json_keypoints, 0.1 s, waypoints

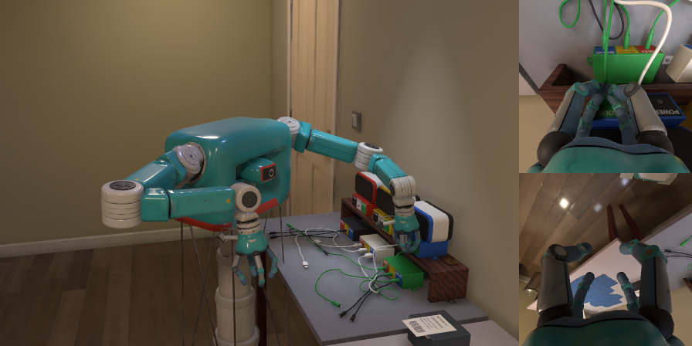R 346 -333 215, 16 2 -99, 62 78 12, 55, tips 0 -34 123, 34 0 123, 0 34 123, -34 0 123. L 539 232 133, 9 11 -99, -99 -5 -9, 4, tips 0 6 120, 7 0 121, 0 -12 123, -12 0 123. Base. Camera 1029 -1261 816, -56 78 -27, 81 58 -1
{"right": {"points": [327.0, -336.2, 333.2, 323.2, -362.6, 210.3, 369.7, -304.2, 219.3], "thumb": [0.0, -34.1, 123.0], "index": [34.0, 0.0, 122.8], "middle": [0.0, 34.4, 123.5], "ring": [-34.1, 0.0, 122.7]}, "left": {"points": [528.4, 218.5, 251.4, 527.1, 231.4, 131.6, 550.8, 232.5, 133.8], "thumb": [0.0, 5.7, 120.1], "index": [7.1, 0.0, 120.7], "middle": [0.0, -11.6, 122.7], "ring": [-11.7, 0.0, 122.8]}, "base": [0.0, 0.0, 0.000]}

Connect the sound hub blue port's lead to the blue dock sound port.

{"right": {"points": [329.5, -334.8, 333.5, 325.2, -361.3, 210.7, 372.0, -303.1, 219.5], "thumb": [0.0, -35.0, 122.9], "index": [33.7, 0.0, 122.7], "middle": [0.0, 34.7, 123.4], "ring": [-34.4, 0.0, 122.7]}, "left": {"points": [535.6, 227.9, 256.0, 535.0, 238.6, 136.0, 554.9, 239.8, 137.7], "thumb": [0.0, -15.7, 102.5], "index": [-24.4, 0.0, 91.4], "middle": [0.0, 24.2, 90.8], "ring": [24.3, 0.0, 91.0]}}
